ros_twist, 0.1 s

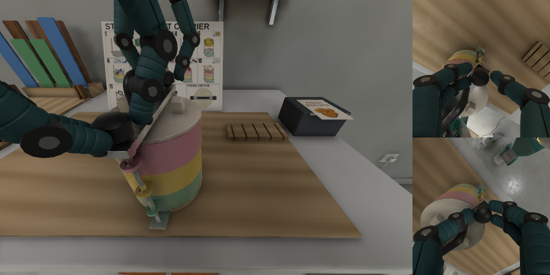R 283 66 185, 0 0 -100, -78 62 0, 21, tips 0 -19 145, 12 18 146, -12 20 146. L 429 64 185, 0 0 -100, 54 -84 0, 25, tips 0 21 146, 12 -20 146, -12 -21 146. Base. Head 0 37. Camera 195 0 233, 80 0 -60, 0 -100 0

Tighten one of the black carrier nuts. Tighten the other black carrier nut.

right_twist: {linear: {x: 0.000, y: 0.000, z: 0.000}, angular: {x: 0.00, y: 0.00, z: 0.00}}
right_gripper: {position: 0.020}
right_thumb: {thumb_x: 0.000, thumb_y: 0.000, thumb_z: 0.000}
right_index: {index_x: 0.000, index_y: 0.000, index_z: 0.000}
right_middle: {middle_x: 0.000, middle_y: 0.000, middle_z: 0.000}
left_twist: {linear: {x: 0.000, y: 0.000, z: 0.000}, angular: {x: 0.00, y: 0.00, z: 0.00}}
left_gripper: {position: 0.025}
left_thumb: {thumb_x: 0.000, thumb_y: 0.000, thumb_z: 0.000}
left_index: {index_x: 0.000, index_y: 0.000, index_z: 0.000}
left_middle: {middle_x: 0.000, middle_y: 0.012, middle_z: 0.001}
cmd_vel: {linear: {x: 0.000, y: 0.000}, angular: {z: 0.00}}
head: {pan: 0.00, tilt: 0.00}
